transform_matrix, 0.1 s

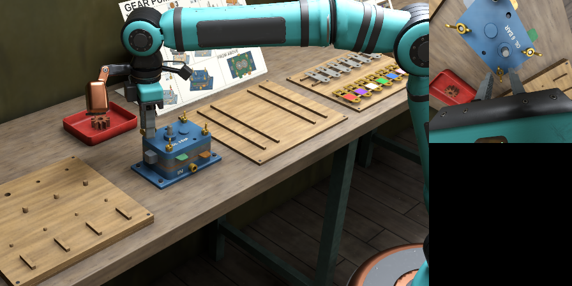R 780 -219 102, 0 0 -100, -9 100 0, 34. Camera 937 951 795, -22 -82 -53, -97 24 3
matrix: -0.996 -0.088 -0.004 0.780 -0.088 0.996 0.003 -0.219 0.004 0.004 -1.000 0.102; gripper: 0.034

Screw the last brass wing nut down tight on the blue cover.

matrix: -0.996 -0.088 -0.002 0.780 -0.088 0.996 0.004 -0.219 0.002 0.004 -1.000 0.094
